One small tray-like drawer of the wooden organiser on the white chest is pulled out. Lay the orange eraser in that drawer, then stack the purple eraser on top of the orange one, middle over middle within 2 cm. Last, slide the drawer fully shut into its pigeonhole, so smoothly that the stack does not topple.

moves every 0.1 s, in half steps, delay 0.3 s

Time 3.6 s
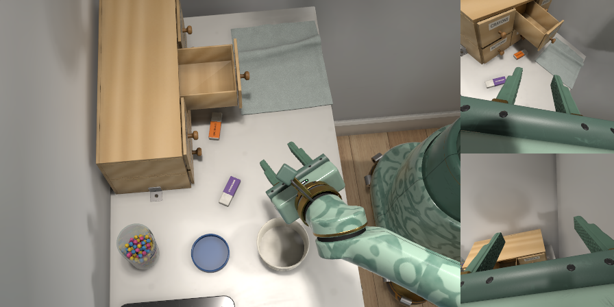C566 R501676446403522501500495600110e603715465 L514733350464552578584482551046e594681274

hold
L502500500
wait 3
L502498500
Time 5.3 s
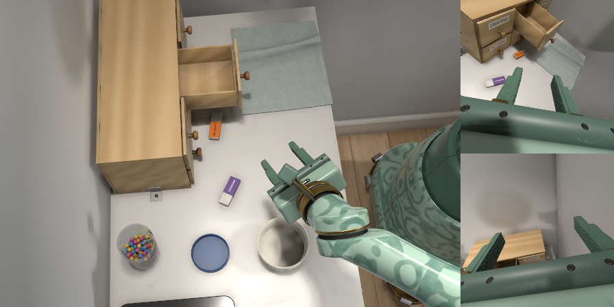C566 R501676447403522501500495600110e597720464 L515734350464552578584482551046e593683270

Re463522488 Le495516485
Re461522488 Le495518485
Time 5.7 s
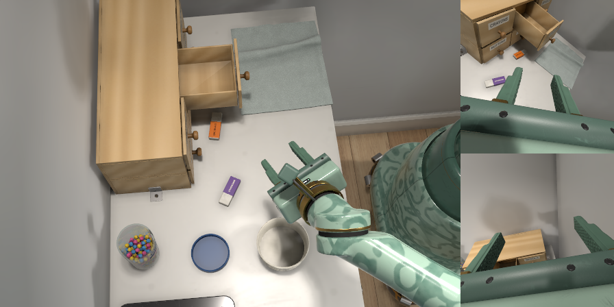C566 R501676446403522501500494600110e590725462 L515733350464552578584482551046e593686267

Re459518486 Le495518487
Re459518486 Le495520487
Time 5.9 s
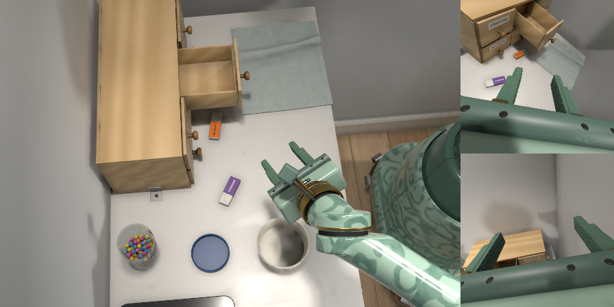C566 R501676447403522501500494600110e586727461 L515733350464552578584482551046e592688266

Re459516484 L502498500e495520489
Re460514482 Le495520489
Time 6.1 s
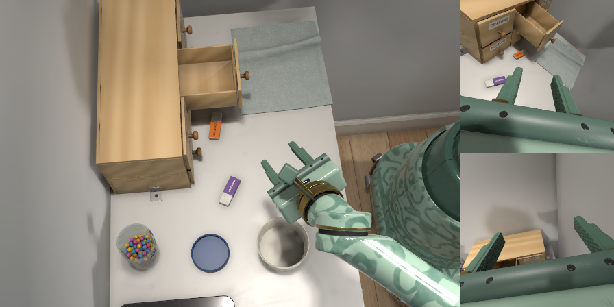C566 R501676446403522501500494600110e581729459 L515733350464552578584482551046e592690264

R502500500e460512482 L502500500e495520489
Re458512480 Le495522491
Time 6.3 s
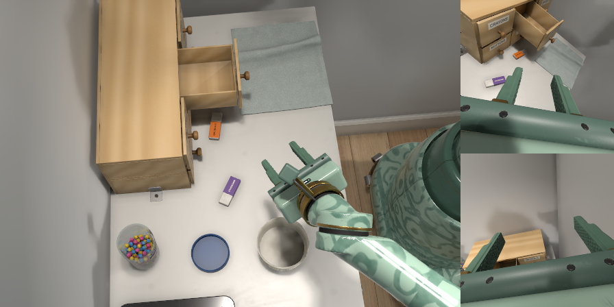C566 R501676447402522501500494600110e577731458 L515733350464552578584482551046e591692263

Re456510477 Le495524491
Re456508475 Le495524491
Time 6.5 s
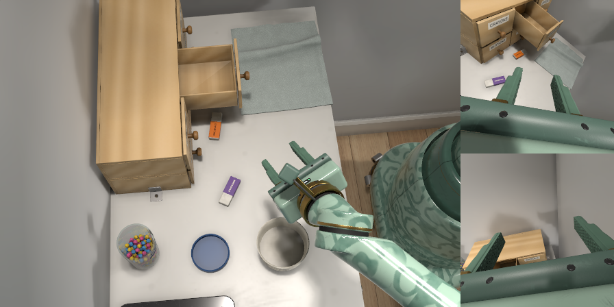C566 R501676446402522501500494600110e572733456 L515733350464552578584482551046e591694262

Re458506474 Le493524491
Re458504474 Le493524491
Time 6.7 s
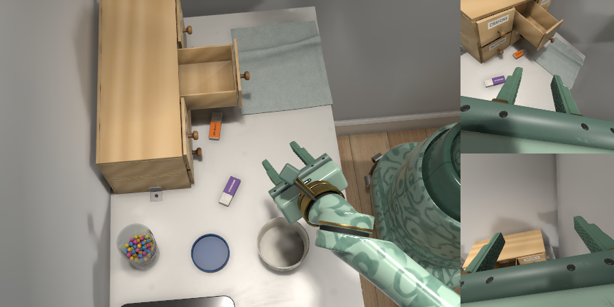C566 R501676446403522501500494600110e568734454 L515733350464552578584482551046e590697261

Re459502470 L502500500e493524491
R500500500e467502473 Le495520493
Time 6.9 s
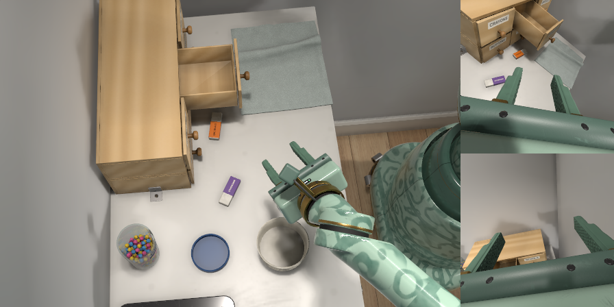C566 R501676447402522501500494600110e563735451 L515733350464552578584482551046e590700260

Re474500477 Le494518495
R502500500e482500482 Le494514497
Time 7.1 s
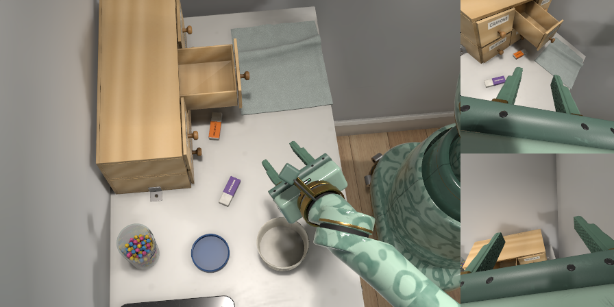C566 R501676446402522501500494600110e558736448 L515733350464552578584482551046e589702259

Re485500486 L502502502e496512498
Le496508498
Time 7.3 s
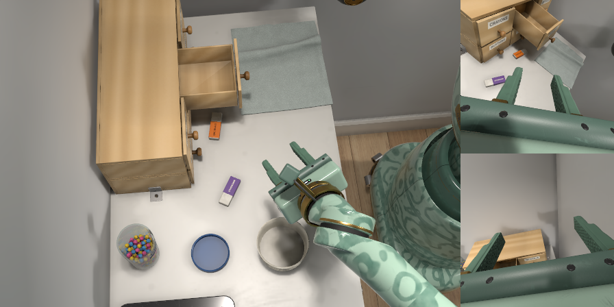C566 R501676446402522501500494600110e554736445 L515733349464552578584482551046e588704258

hold
hold
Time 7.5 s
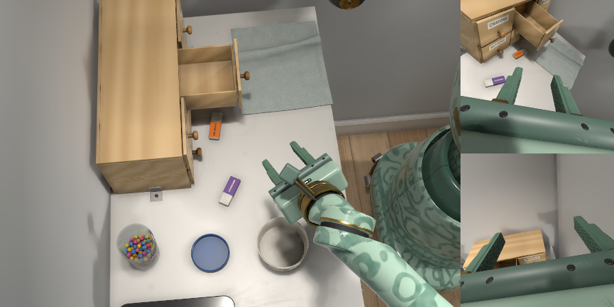C566 R501676446402522501500494600110e552736442 L515733350464552578584482551046e588706257

hold
hold
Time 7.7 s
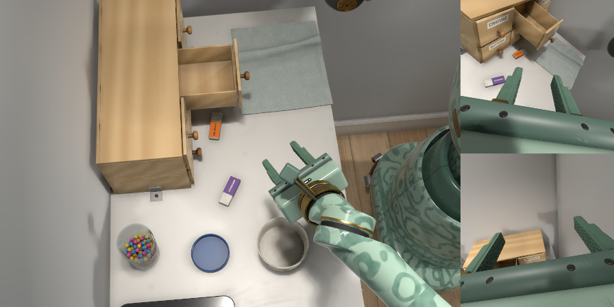C566 R501676446402522501500494600110e551736441 L515733350464552578584482551046e587707257

hold
L493516507
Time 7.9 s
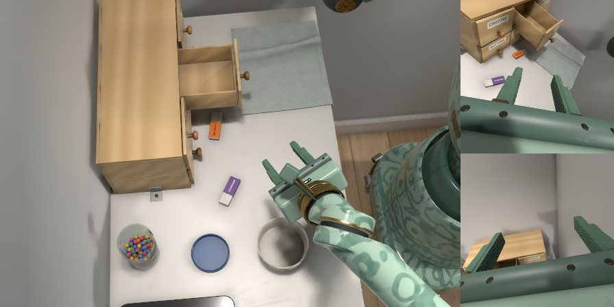C566 R501676446402522501500494600110e550736441 L515733350464552578584482551046e587707257

L482534516498502502500
L471556527495502506500
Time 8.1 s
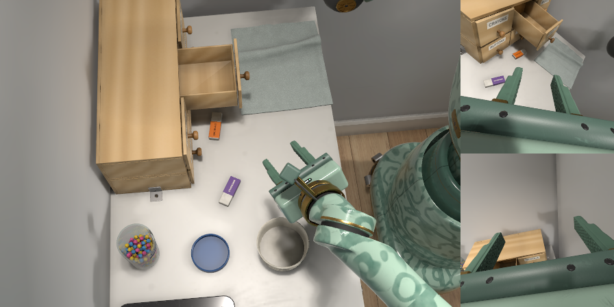C566 R501676446402522501500494600110e550736441 L515733350464552578584482551046e587707257

L462570534493502507500
L458578538491502509500
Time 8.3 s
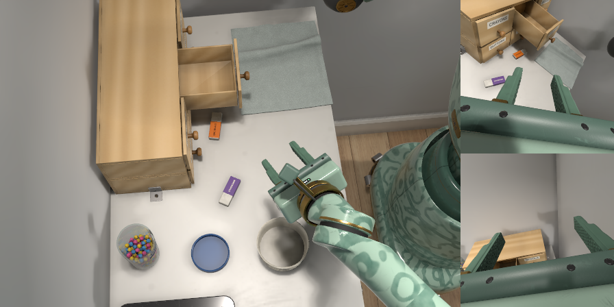C566 R501676446402522501500494600110e550736441 L514735350464552578584482551046e587708258

L456582540491502509500
L456582540491502509500
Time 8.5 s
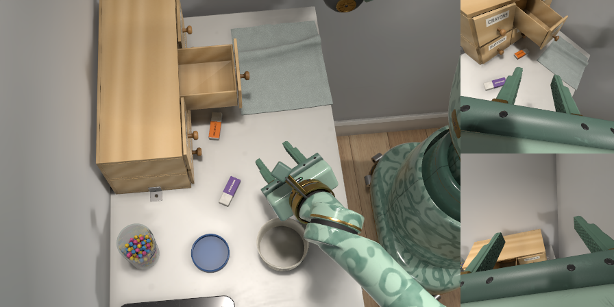C566 R501676446402522501500494600110e550736441 L511741353464552577585485550046e583710260

L458580540491502509500
L462572536493502509500
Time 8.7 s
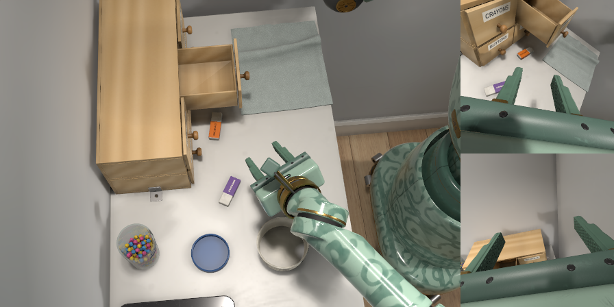C566 R501676446402522501500494600110e550736441 L506749357463554576586489550046e578714265

L467562531493502507500
R502500500 L474546521
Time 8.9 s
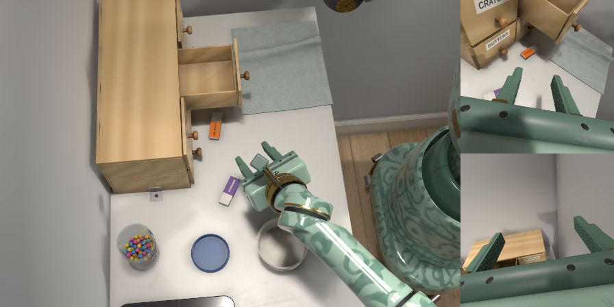C566 R501676446402522501500494600110e550736441 L502758362462555575587493549046e574718270

L485530513
L493514505
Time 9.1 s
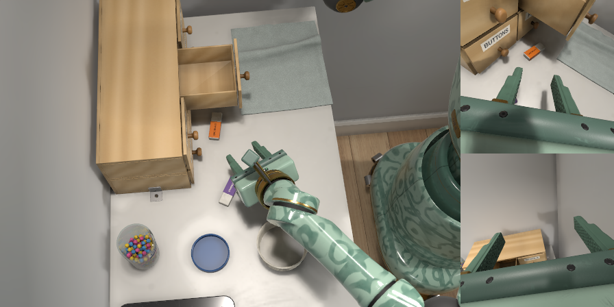C566 R501676446402522501500494600110e550736441 L497767366462555574588497548046e570722276

L498502502500500502500
hold
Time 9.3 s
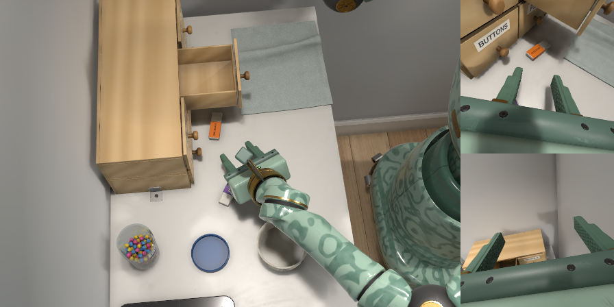C566 R501676447402522501500494600110e550736441 L494772369461556573588499547046e568725280

hold
hold
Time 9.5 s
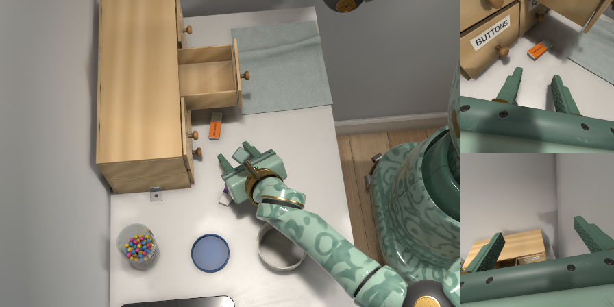C566 R501676447402522501500494600110e550736441 L494774370461556573588499547046e567727282

hold
hold
L500498498
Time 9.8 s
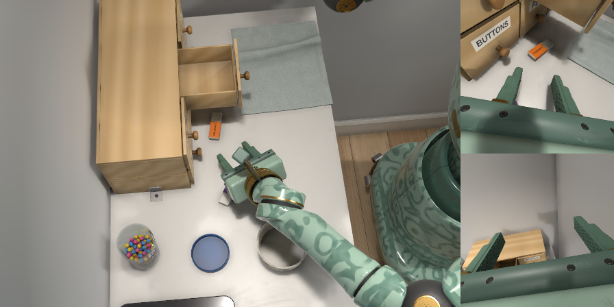C566 R501676447402522501500494600110e550736441 L493774370461556573588500547046e567727282

hold
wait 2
L492498519
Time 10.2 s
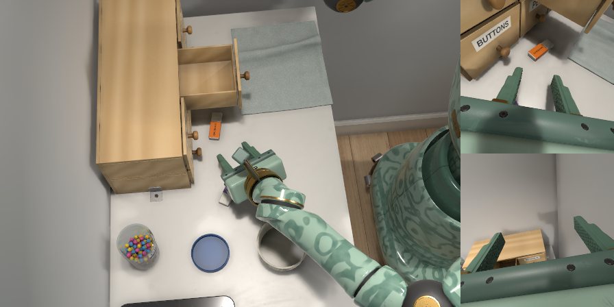C566 R501676447402522501500494600110e550736441 L493774370461556573588500547046e567727282

L480496540500498500500
L472498559
L467504571500498500500
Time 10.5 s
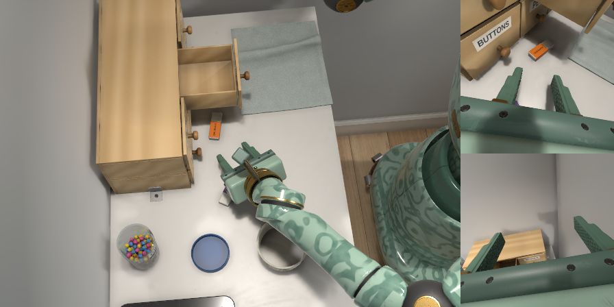C566 R501676447402522501500494600110e550736441 L493774369461556573588500547046e567727282

L467512565
L473518554500498502500
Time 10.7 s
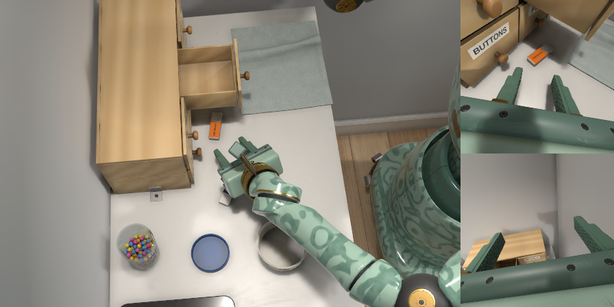C566 R501676446402522501500494600110e550736441 L491773374460556573588500548046e565727286

L483522532
L492522515500498500500
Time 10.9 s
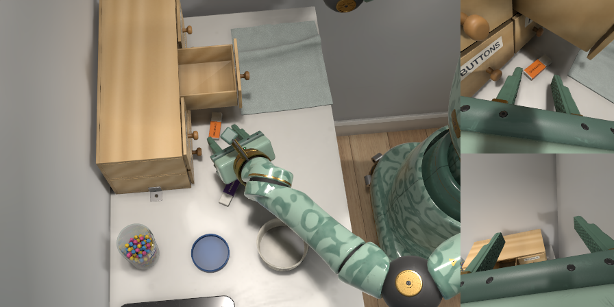C566 R501676447402522501500494600110e550736441 L487774382460556573588499548046e561727293

L498514504
hold
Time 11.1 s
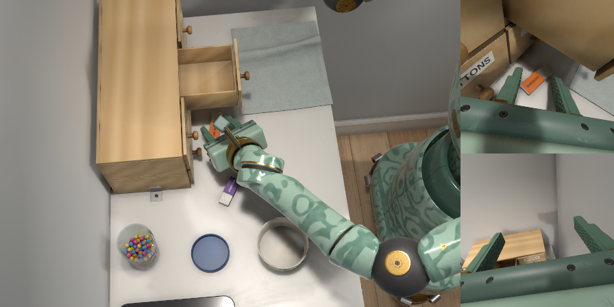C566 R501677447402522501500494600110e550736441 L484776388460556573587500549046e559729301

hold
L502498500
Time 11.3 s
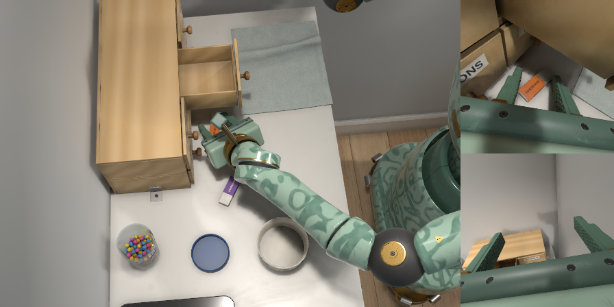C566 R501677447402522501500494600110e550736441 L483779389460556572587500549046e559730304

hold
hold
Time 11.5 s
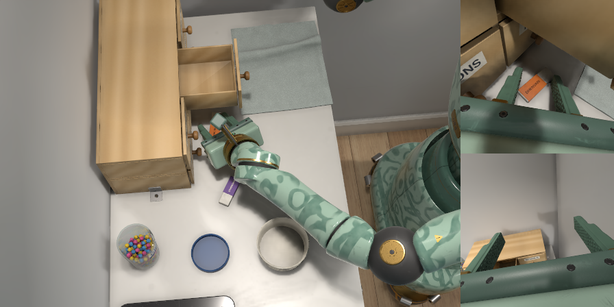C566 R501676447402522501500494600110e550736441 L483780390459556572587500549046e559731304

L500500500500500500470
hold
